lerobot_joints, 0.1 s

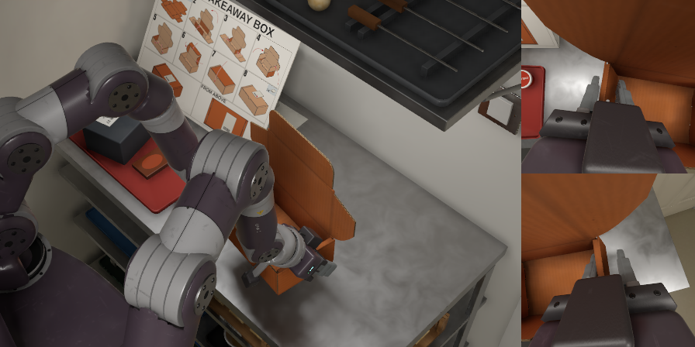R joints -19 27 33 107 39 -28 -13, 498 -110 124, 60 -10 -79, -16 -99 1, 33. L joints -11 24 42 96 5 -21 -3, 532 101 123, 61 -9 -78, -16 -99 -1, 33. Torso joints 807. Base. Camera -163 -623 1311, 46 47 -75, 71 -70 0
{"right_j1.pos": -18.8, "right_j2.pos": 27.2, "right_j3.pos": 33.5, "right_j4.pos": 107.4, "right_j5.pos": 38.8, "right_j6.pos": -28.1, "right_j7.pos": -12.9, "right_grip.pos": 35, "left_j1.pos": -11.4, "left_j2.pos": 24.4, "left_j3.pos": 41.9, "left_j4.pos": 96.1, "left_j5.pos": 4.9, "left_j6.pos": -20.9, "left_j7.pos": -3.0, "left_grip.pos": 35, "t1.pos": 806.9, "forward.pos": 0.0, "left.pos": 0.0, "turn_left.pos": 0.0}

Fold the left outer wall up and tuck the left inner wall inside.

{"right_j1.pos": -18.8, "right_j2.pos": 27.2, "right_j3.pos": 33.5, "right_j4.pos": 107.4, "right_j5.pos": 38.7, "right_j6.pos": -28.1, "right_j7.pos": -12.9, "right_grip.pos": 35, "left_j1.pos": -11.4, "left_j2.pos": 24.5, "left_j3.pos": 41.9, "left_j4.pos": 96.1, "left_j5.pos": 5.0, "left_j6.pos": -20.9, "left_j7.pos": -3.1, "left_grip.pos": 35, "t1.pos": 806.9, "forward.pos": 0.2, "left.pos": 0.0, "turn_left.pos": 0.0}
